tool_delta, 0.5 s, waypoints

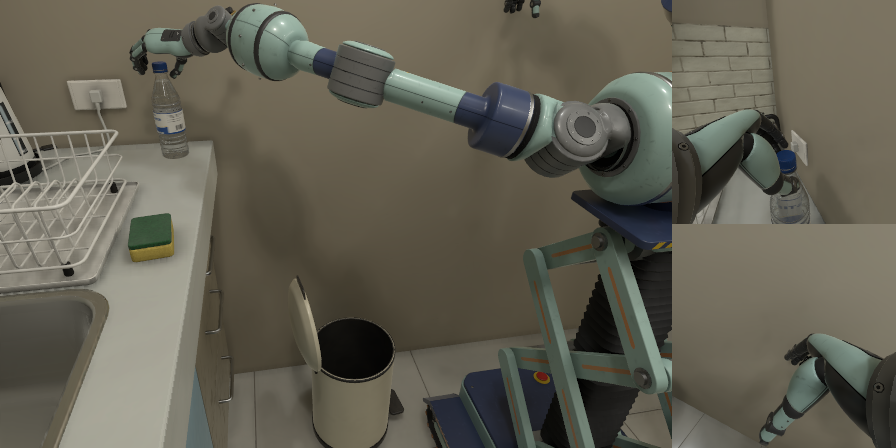R 435 101 1152, 0 100 0, -17 0 98, 96, tips 15 -12 123, 21 106 124, 4 106 125, -13 107 122. L -390 211 1027, -44 75 50, 89 42 16, 46, tips 15 -16 125, 21 -78 126, 4 -75 125, -12 -76 122. Camera 1318, 0 51 86, 100 -1 0

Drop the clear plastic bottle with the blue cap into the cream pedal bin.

R500499500 L499500506500500500482t500493500i500515500m500513500r500515500
